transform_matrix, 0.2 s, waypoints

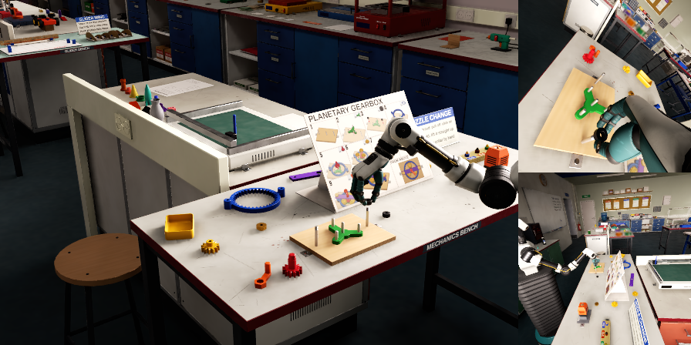R 611 -253 102, -1 0 -100, 82 57 -1, 16, tips 14 29 124, 24 61 125, 6 60 125, -10 43 55, -22 42 50. Base. Camera 455 1433 885, 25 -89 -38, -96 -26 -3
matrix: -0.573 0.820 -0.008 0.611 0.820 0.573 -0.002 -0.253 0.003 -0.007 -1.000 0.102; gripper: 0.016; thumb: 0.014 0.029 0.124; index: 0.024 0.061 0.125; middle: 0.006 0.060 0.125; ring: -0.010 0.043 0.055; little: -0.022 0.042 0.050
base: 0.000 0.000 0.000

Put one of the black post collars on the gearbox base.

matrix: -0.572 0.820 -0.007 0.611 0.820 0.572 -0.002 -0.253 0.003 -0.007 -1.000 0.100; gripper: 0.002; thumb: 0.016 0.041 0.121; index: 0.023 0.055 0.123; middle: 0.006 0.056 0.123; little: -0.021 0.042 0.050
